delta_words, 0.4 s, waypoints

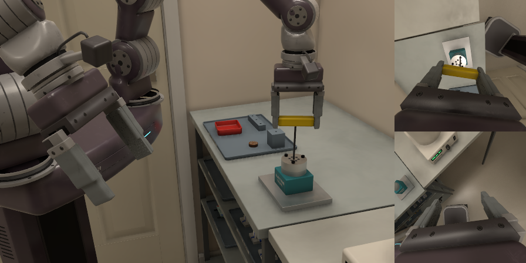R -109 223 433, 48 87 -10, -34 8 -94, 94. L 192 312 782, -1 100 0, -99 -1 17, 75. Base. Camera 503, -3 38 92, 100 7 0

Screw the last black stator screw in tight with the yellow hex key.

R right 0 L right 2 down 3 ccw 36 close 10 B500500500
